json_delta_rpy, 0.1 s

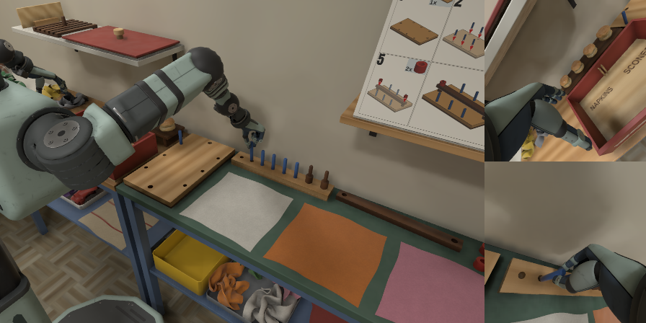R 645 -221 94, 0 0 -100, 86 -50 0, 1, tips 12 28 104, 13 47 106, 6 38 53, -8 35 48. L 361 422 208, 0 0 -100, -100 0 0, 81, tips 13 10 103, 18 -89 104, 3 -89 105, -11 -90 102. Base. Camera -165 -699 694, 69 44 -58, 55 -84 2

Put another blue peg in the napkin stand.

{"right": {"position": {"x": -3.1, "y": 5.9, "z": 7.2}, "rotation": {"roll": 0.0, "pitch": 0.0, "yaw": 1.0}, "grip": 0.00}}
